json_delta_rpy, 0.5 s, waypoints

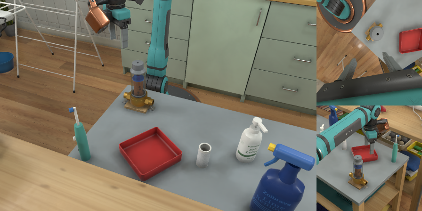R 449 148 299, 0 0 -100, 23 97 0, 76. Camera 1043 818 713, -61 -49 -63, -64 77 2

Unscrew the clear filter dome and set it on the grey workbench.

{"arm": {"position": {"x": -33.0, "y": 44.8, "z": -27.9}, "rotation": {"roll": -0.1, "pitch": 0.0, "yaw": -36.3}, "grip": 0.63}}
